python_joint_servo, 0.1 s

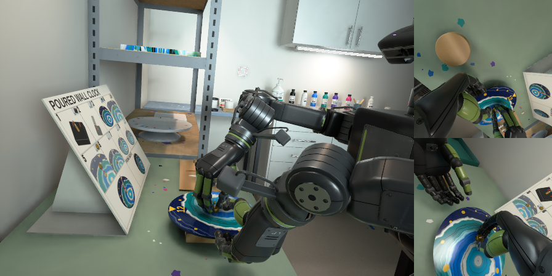R joints 98 18 -90 99 67 -69 57, 499 50 896, 0 0 -100, 88 48 0, 12, tips 14 33 124, 24 60 125, 6 59 125, -10 40 60, -21 40 55. L joints 113 63 -114 107 -61 50 -48, 495 169 926, 24 -94 -25, -10 -28 95, 35, tips 15 -23 124, 21 -72 125, 4 -74 126, -12 -76 122, -27 -80 110. Torso joints 285. Base. Camera 589 604 1181, -11 -97 -24, -99 9 9
right.servo_j([1.703, 0.318, -1.572, 1.722, 1.169, -1.208, 1.001])
right.gripper.move(0.012)
right.move_thumb(0.014, 0.033, 0.124)
right.move_index(0.024, 0.060, 0.125)
right.move_middle(0.006, 0.059, 0.125)
right.move_ring(-0.010, 0.040, 0.060)
right.move_little(-0.021, 0.040, 0.055)
left.servo_j([1.978, 1.107, -1.984, 1.870, -1.058, 0.870, -0.842])
left.gripper.move(0.035)
left.move_thumb(0.015, -0.023, 0.124)
left.move_index(0.021, -0.072, 0.125)
left.move_middle(0.004, -0.074, 0.126)
left.move_ring(-0.012, -0.076, 0.122)
left.move_little(-0.027, -0.080, 0.110)
torso.move(0.285)
base.move(0.000, 0.000, 0.000)

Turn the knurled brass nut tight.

right.servo_j([1.704, 0.312, -1.574, 1.722, 1.163, -1.219, 1.023])
right.gripper.move(0.000)
right.move_thumb(0.018, 0.054, 0.116)
right.move_index(0.022, 0.050, 0.121)
right.move_middle(0.005, 0.048, 0.120)
right.move_ring(-0.010, 0.041, 0.057)
right.move_little(-0.021, 0.040, 0.053)
